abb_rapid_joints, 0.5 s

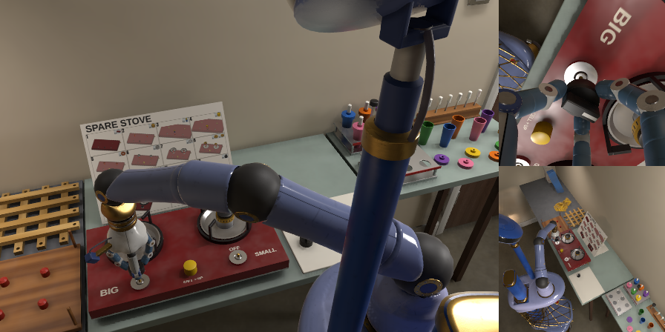R joints -90 57 -28 63 25 66 42, 198 582 120, 0 0 -100, 93 36 0, 32, tips 0 -25 146, 21 12 146, -20 12 146. Torso joints 575. Base. Camera -447 292 948, 78 2 -63, 2 -100 -1
MoveAbsJ [-90.5,56.7,-27.8,62.7,25.4,66.4,42.1], vmax, fine, tool0;
g_MoveTo 32.4;
Set_thumb [0.0,-25.2,146.3];
Set_index [20.5,12.1,146.4];
Set_middle [-20.4,11.9,146.4];
Set_torso [574.6];
Set_base [0.0,0.0,0.0];

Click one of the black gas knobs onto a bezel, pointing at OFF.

MoveAbsJ [-90.7,60.1,-28.0,63.8,27.5,62.5,40.3], vmax, fine, tool0;
g_MoveTo 17.8;
Set_thumb [0.0,-14.2,141.9];
Set_index [7.1,3.4,140.4];
Set_middle [-6.6,4.5,140.5];
Set_torso [573.3];
Set_base [-0.1,0.0,0.0];
